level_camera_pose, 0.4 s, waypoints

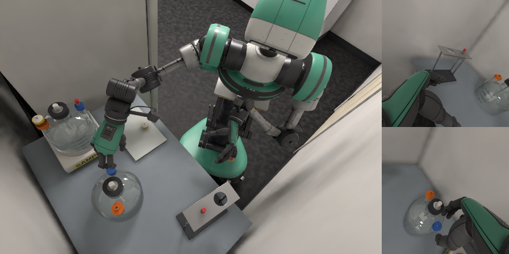R -149 639 265, -1 100 -1, -38 -1 -93, 44, tips 15 18 124, 24 76 126, 6 77 126, -10 40 66, -21 39 59. L 181 741 365, -82 48 -32, -40 -9 91, 96, tips 15 12 123, 21 -106 124, 4 -106 125, -13 -107 122, -28 -104 102. Base. Camera 893, 11 85 52, 99 -13 0
R463660316499600499462499407044t500500500i500500500m500500500r500500500l500500500 L545685341418548468460491591096t500500500i500500500m500500500r500500500l500500500 B500500500

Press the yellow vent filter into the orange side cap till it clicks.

R468678353500600500483500402040t500501499i500500499m500499500r499500500l500500501
